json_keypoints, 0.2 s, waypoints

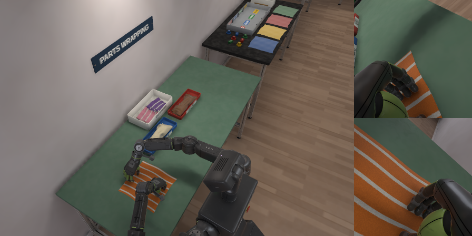R 595 15 15, 1 -1 -100, 0 100 -1, 34, tips 15 22 125, 21 71 126, 4 71 126, -13 71 122, -28 73 109. L 402 11 15, 0 -1 -100, 3 100 -1, 37, tips 15 -20 124, 21 -72 125, 4 -72 125, -13 -72 122, -28 -75 110. Base. Camera -75 551 1407, 37 -57 -73, -84 -53 -1
{"right": {"points": [593.2, 16.0, 135.5, 594.6, -11.9, 15.7, 594.8, 42.4, 15.3], "thumb": [15.2, 21.7, 125.1], "index": [20.9, 70.8, 125.8], "middle": [3.7, 71.2, 125.5], "ring": [-12.9, 70.7, 122.0], "little": [-27.6, 72.9, 109.0]}, "left": {"points": [402.2, 11.9, 135.1, 403.1, 39.4, 14.8, 401.2, -17.7, 15.3], "thumb": [14.8, -20.0, 124.2], "index": [21.0, -72.5, 125.4], "middle": [3.9, -71.7, 125.0], "ring": [-12.8, -72.3, 121.8], "little": [-27.9, -75.3, 109.6]}, "base": [0.0, 0.0, 0.000]}

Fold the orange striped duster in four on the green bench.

{"right": {"points": [593.4, 17.8, 130.4, 594.5, -4.4, 10.6, 594.6, 37.7, 10.2], "thumb": [15.2, 28.7, 125.1], "index": [20.9, 63.8, 125.8], "middle": [3.7, 65.2, 125.5], "ring": [-12.9, 64.7, 122.0], "little": [-27.6, 67.9, 109.0]}, "left": {"points": [403.2, 9.2, 131.2, 403.8, 32.9, 11.0, 402.1, -16.4, 11.4], "thumb": [14.8, -24.0, 124.2], "index": [21.0, -67.5, 125.5], "middle": [3.8, -67.7, 125.1], "ring": [-12.8, -66.3, 121.8], "little": [-27.9, -72.0, 109.6]}, "base": [0.1, 0.0, 0.000]}
